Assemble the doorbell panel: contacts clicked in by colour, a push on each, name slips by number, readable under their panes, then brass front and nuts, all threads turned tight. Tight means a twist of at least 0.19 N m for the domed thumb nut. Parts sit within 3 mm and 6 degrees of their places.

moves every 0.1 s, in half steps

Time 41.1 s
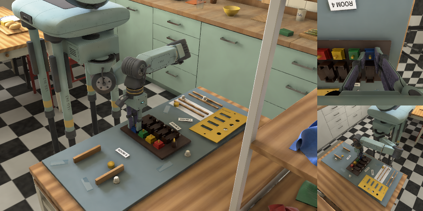C532 R481679504500600499432500573023e525633581

R500520500
R500520500
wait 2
R500514500
R500510500500500502510
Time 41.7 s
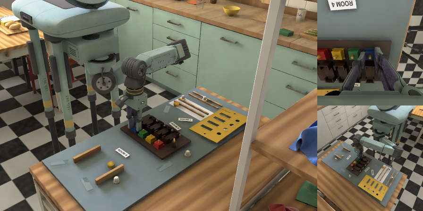C532 R481680504500600499432501573023e525633581

R500506500500500502508
R500504500
hold
hold
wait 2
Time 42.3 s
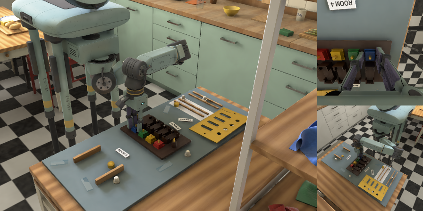C532 R481680504499600499432500573031e525634582

R500490500
R500478498
R505464495
R516454490500498500500
